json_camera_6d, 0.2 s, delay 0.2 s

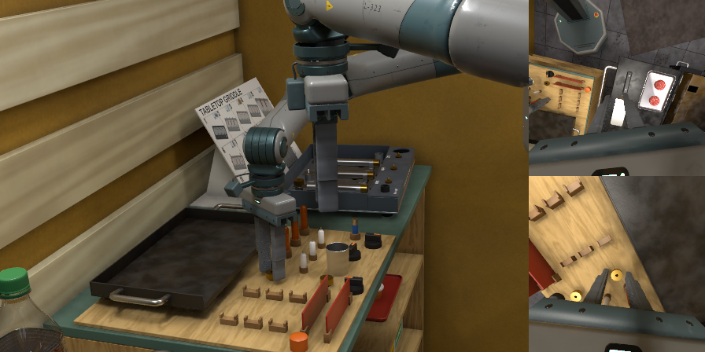R 15 188 1480, 5 95 31, -54 -24 81, 40. L 81 28 962, 6 95 31, 3 31 -95, 28. Base. Camera 1528, -6 -95 -31
{"right": {"position": [0.015, 0.188, 1.480], "rotation": [-0.843, 0.210, -0.495, -0.535, -0.238, 0.811], "gripper": 0.040}, "left": {"position": [0.081, 0.028, 0.962], "rotation": [0.998, -0.064, 0.008, 0.027, 0.306, -0.952], "gripper": 0.028}, "base": [0.000, 0.000, 0.000]}

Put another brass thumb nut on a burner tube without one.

{"right": {"position": [0.015, 0.184, 1.479], "rotation": [-0.843, 0.210, -0.495, -0.535, -0.238, 0.811], "gripper": 0.000}, "left": {"position": [0.081, 0.028, 0.962], "rotation": [0.998, -0.064, 0.008, 0.027, 0.306, -0.952], "gripper": 0.028}, "base": [0.000, 0.000, 0.001]}
